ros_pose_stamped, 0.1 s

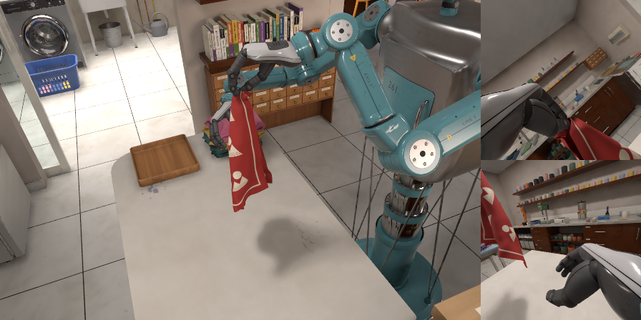R 578 -195 232, -9 77 -63, 99 16 6, 39, tips 15 20 125, 22 74 125, 4 74 125. L 620 62 541, 55 -15 -82, -81 13 -57, 0, tips 15 -41 124, 16 -56 125, 3 -53 124. Base. Camera 833 735 899, -23 -76 -61, -94 34 -7
right_pose: {position: {x: 0.5778, y: -0.1951, z: 0.2315}, orientation: {x: -0.577, y: -0.695, z: -0.297, w: 0.310}}
right_gripper: {position: 0.0393}
right_thumb: {thumb_x: 0.0146, thumb_y: 0.0199, thumb_z: 0.1246}
right_index: {index_x: 0.0215, index_y: 0.0742, index_z: 0.1252}
right_middle: {middle_x: 0.0041, middle_y: 0.0741, middle_z: 0.1255}
left_pose: {position: {x: 0.6200, y: 0.0624, z: 0.5414}, orientation: {x: -0.612, y: 0.733, z: -0.246, w: 0.169}}
left_gripper: {position: 0.0000}
left_thumb: {thumb_x: 0.0145, thumb_y: -0.0411, thumb_z: 0.1236}
left_index: {index_x: 0.0164, index_y: -0.0564, index_z: 0.1247}
left_middle: {middle_x: 0.0032, middle_y: -0.0529, middle_z: 0.1236}
base: {forward: 0.0000, left: 0.0000, turn_left: 0.000}

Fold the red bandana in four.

right_gripper: {position: 0.0391}
right_thumb: {thumb_x: 0.0147, thumb_y: 0.0197, thumb_z: 0.1246}
right_index: {index_x: 0.0215, index_y: 0.0743, index_z: 0.1252}
right_middle: {middle_x: 0.0041, middle_y: 0.0742, middle_z: 0.1255}
left_pose: {position: {x: 0.6200, y: 0.0624, z: 0.5415}, orientation: {x: -0.612, y: 0.732, z: -0.246, w: 0.169}}
left_thumb: {thumb_x: 0.0191, thumb_y: -0.0680, thumb_z: 0.1107}
left_index: {index_x: 0.0195, index_y: -0.0387, index_z: 0.1172}
left_middle: {middle_x: 0.0041, middle_y: -0.0463, middle_z: 0.1204}
